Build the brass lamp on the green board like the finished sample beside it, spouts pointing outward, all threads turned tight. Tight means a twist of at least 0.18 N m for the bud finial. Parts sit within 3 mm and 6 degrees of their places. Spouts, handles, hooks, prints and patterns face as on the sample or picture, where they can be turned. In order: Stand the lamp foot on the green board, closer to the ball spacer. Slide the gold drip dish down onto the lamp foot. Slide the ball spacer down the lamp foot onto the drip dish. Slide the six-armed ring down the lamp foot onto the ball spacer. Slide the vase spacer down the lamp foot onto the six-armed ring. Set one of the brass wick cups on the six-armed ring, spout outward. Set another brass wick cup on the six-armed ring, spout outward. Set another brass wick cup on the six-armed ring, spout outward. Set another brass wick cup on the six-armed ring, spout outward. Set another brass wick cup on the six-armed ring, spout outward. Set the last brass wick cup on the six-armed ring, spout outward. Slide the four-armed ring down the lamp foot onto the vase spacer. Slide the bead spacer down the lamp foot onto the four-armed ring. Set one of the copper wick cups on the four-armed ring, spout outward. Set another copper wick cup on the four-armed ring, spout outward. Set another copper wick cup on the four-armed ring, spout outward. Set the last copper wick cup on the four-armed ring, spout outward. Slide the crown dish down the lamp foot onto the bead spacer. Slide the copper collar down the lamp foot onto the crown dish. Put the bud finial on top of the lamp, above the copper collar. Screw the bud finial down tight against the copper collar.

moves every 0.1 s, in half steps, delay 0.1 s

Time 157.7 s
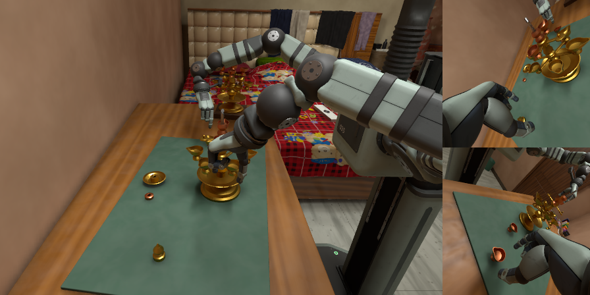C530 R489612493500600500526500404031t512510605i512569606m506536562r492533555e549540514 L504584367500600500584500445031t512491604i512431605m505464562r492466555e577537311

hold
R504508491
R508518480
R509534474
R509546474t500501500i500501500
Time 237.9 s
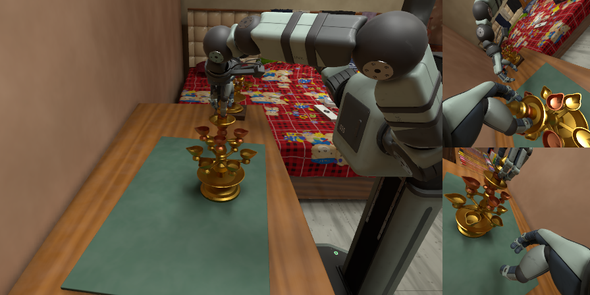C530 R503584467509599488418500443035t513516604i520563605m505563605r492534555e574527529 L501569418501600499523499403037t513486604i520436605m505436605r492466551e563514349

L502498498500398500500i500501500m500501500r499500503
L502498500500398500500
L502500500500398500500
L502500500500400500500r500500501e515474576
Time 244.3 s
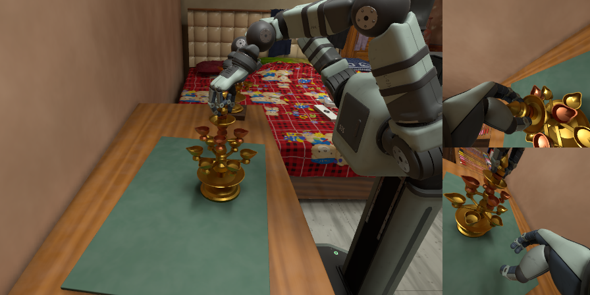C530 R503584467509599488418500443035t513516604i520563605m505563605r492534555e574527529 L501569417500600499591500542021t513481605i520446605m505448605r491466554e572505380

L500498500502600500500t500488498i499508498m500507498r500500498
L500496502502602502500r500500498
L500496502500602502500r500500498
L502496502500602500500t500488497r500500498
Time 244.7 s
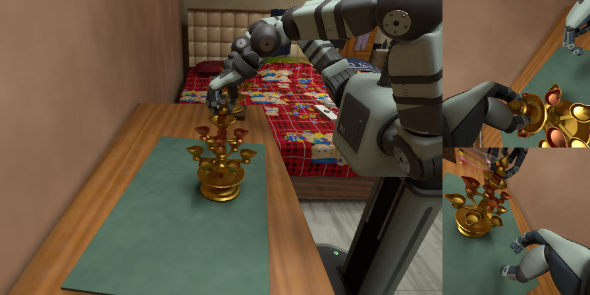C530 R503584467509599488418500443035t513516604i520563605m505563605r492534555e574527529 L501569417501600500598499480019t513479605i520446605m505448605r491466552e571505362

L504496501500604500500
L504496501502604500500r500499498
L506496501502602502500t500486496i499509497m499507496
L506496501500602502500t500488497i499508498m499507497r500499498
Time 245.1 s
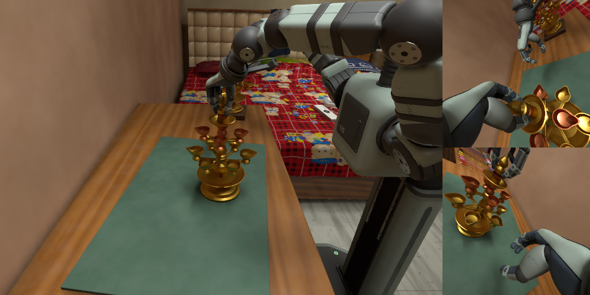C530 R503584467509599488418501443035t513516604i520563605m505563605r492534555e574527529 L500569418501600500551499414019t513479605i520446606m506448606r491466549e564513348

L506496499500604502500t500486496i499509497
L504496499500604500500t501485495i499510496m500509496r500499499
L504496499500604500500t501484495r500499499
L506496499500602500500
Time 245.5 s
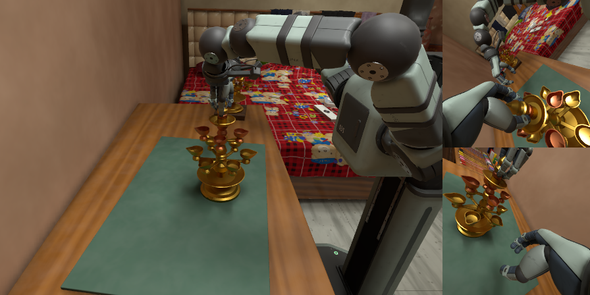C530 R503584467509599488418500443035t513516604i520563605m505563605r492534555e574527529 L501569418500600500479500402019t513479604i520446605m505448606r491465548e554520357

L505496497500582500500r500499499
L505496497500558500500t500487497i498508498m500507497
L505496495500530500500t500495499i499503499m500503499
L503496495498508500500t500501500i500499500m500499500r500501501
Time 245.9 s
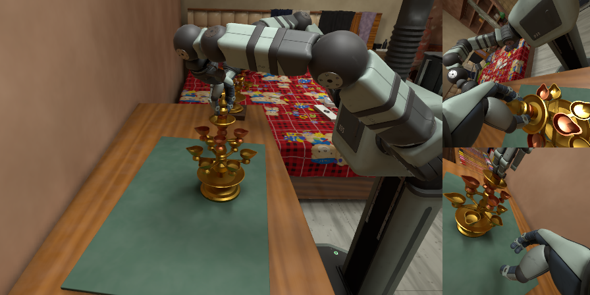C530 R503584467509599488418500443035t513516604i520563605m505563605r492534555e574527529 L501569419500600500431500427019t513479604i520445605m505449605r491464547e548526367

L503496495500484500500
L503496495500462500500t500501500
L505498495500434500500t500501500i500499500m500500499
L504498497500412500500t500503500i500498500m500498499
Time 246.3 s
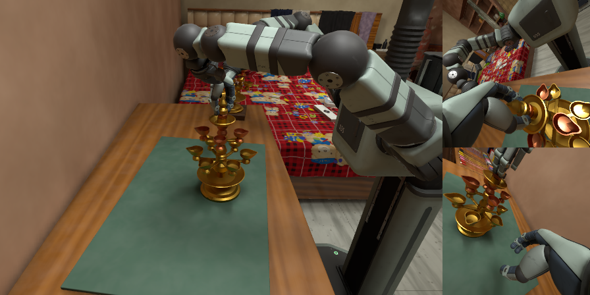C530 R503584467509599488418500443035t513516604i520563605m505563605r492534555e574527529 L501569418500600500440500420023t513480604i521444605m505446606r491465548e549524364

L504498497500400500500t500506500i500493500m500493499r500500502e544472434
L503498495500398500500m500490499r500501504
L503500495500398500500t500503500m500492500r500501505
L502498498500398500500t500499500m500497500r500501505
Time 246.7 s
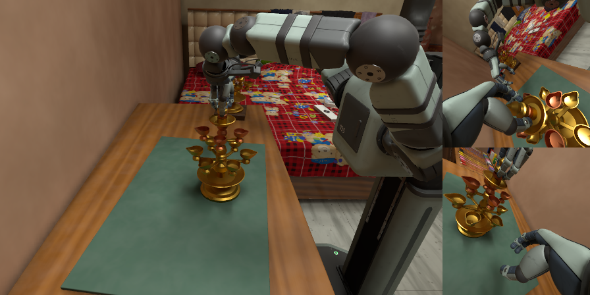C530 R503584467509599488418500443035t513516604i520563605m505563605r492534555e574527529 L501569418501600499514499401035t513486605i521438605m505438605r491465550e561516349

L502498500500396502500t500499500i499500500r500501504
L502498500500398502500t500499500
L502500498500398500500
L502500498500398500500
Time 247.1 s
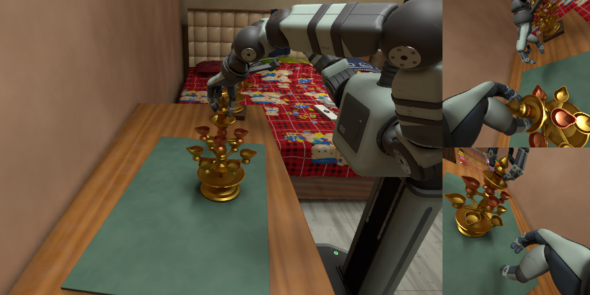C530 R503584467509599488418500443035t513516604i520563605m505563605r492534555e574527529 L501569417500600500578500437035t513485604i520437605m505437605r491467555e569509352

L502500500500398500500
L502500498500396500500
L500500498500396500500
L502498498500400502500t500499500i500502500m500501500
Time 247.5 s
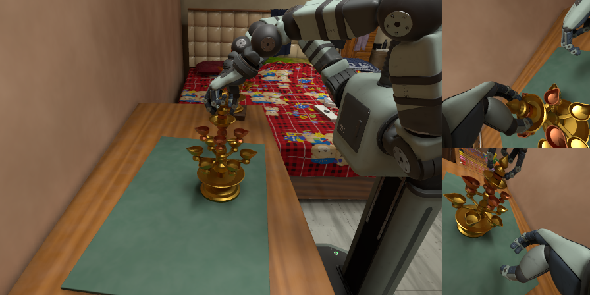C530 R503584467509599488418500443035t513516604i520563605m505563605r492534555e574527529 L501569417501600500600499507035t513485604i520437605m505437605r491467555e572504373

L502500498500418502500t500495500i500505500m500505500
L503500495500440500500
L503500495500468500500t500495500i500505500m500505500
Lt500496500i500505500m500505500
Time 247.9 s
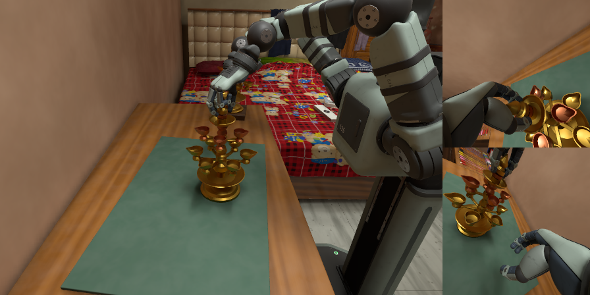C530 R503584467509599488418500443035t513516604i520563605m505563605r492534555e574527529 L501569417500600500582500557027t513481605i520441605m505441605r491467555e572507390

Lt500501500i500505500m500505500
Li500505500m500505500
L502500498500502500500i500501500m500505500
L502500500500518500500m500505500
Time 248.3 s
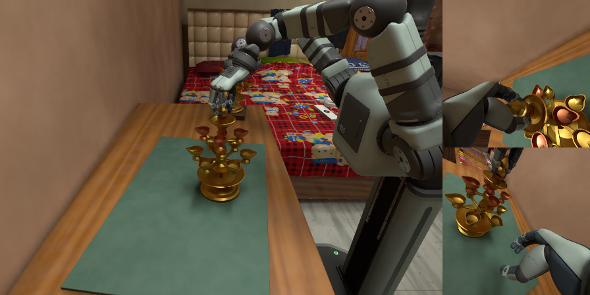C530 R503584467509599488418500443035t513516604i520563605m505563605r492534555e574527529 L501569417500600500581500558023t513482605i520446606m505447605r491467555e572507390

L502498500500538500500m500505500e495490452
L502498500500566500500t500495499i500504499m500501499
L500498502502588500500t500489498i499507498m500504498r500499499
L500498502502602500500t501486497i499509498m500504497r500500497
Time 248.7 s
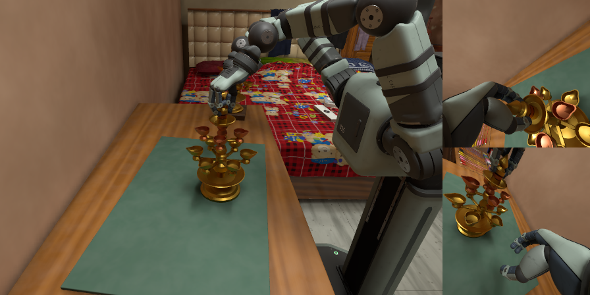C530 R503584467509599488418500443035t513516604i520563605m505563605r492534555e574527529 L501569417500600499596500527022t513481604i520445606m505449605r491467555e572505374

L502498502500602500500m500505498
L503498504500602500500r500500498
L503498504500604500500t501489498r500500498
L504496501502602500500t502488497m500506497r500500498
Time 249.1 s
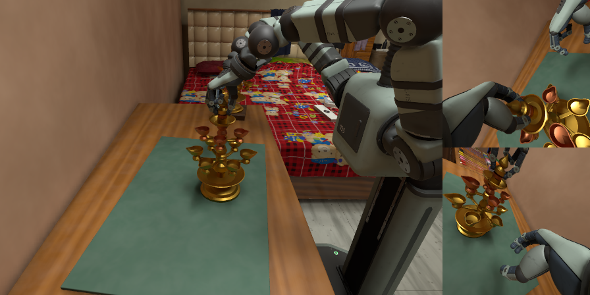C530 R503584467509599488418500443035t513516604i520563605m505563605r492534555e574527529 L501569417501600499589499454020t512480604i520446606m505449605r491466552e569509353

L504496501500602500500r500500498
L504496501500604502500i499509497r500499498
L506496501500604502500t502487497i499510497r500499498
L506498499500604500500t501489498i499508498m500505498r500499498
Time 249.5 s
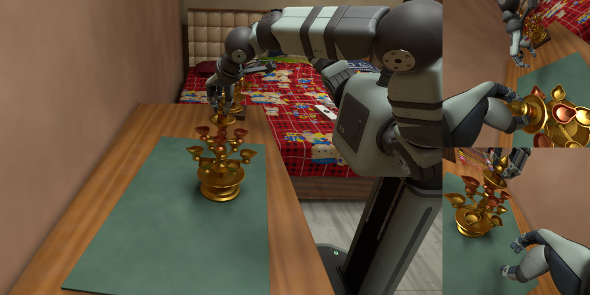C530 R503584467509599488418500443035t513516604i520563605m505563605r492534555e574527529 L500569418500600500534500406019t513479604i520446606m505449605r491466550e562515349

L506498499500602500500t502487497i498509497m499506497r500499498
L506498499500604500500t502486496i498510496m499507497
L505498497500600500500t502488497i498510497m500506497r500499499
L504498497500582500500t502490497i499509497m500505498r500499499
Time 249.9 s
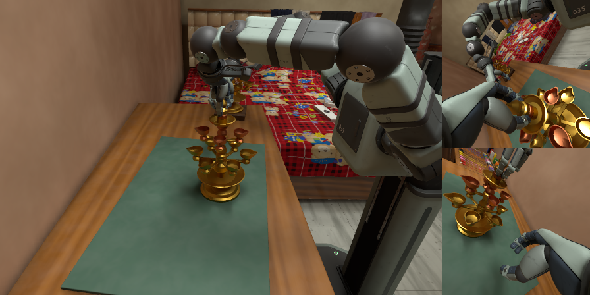C530 R503584467509599488418500443035t513516604i520563605m505563605r492534555e574527529 L501569418500600500460500408019t513479604i520445606m505449605r491465547e551522361

L504498497498558500500t501492498i499507498m500504498
L503498495498530500500t500497499i500503499m500502499
L503498495500508500500t499500500i499500500m499500500r500501501
L503498495500484500500t499501500i499500500m500499500
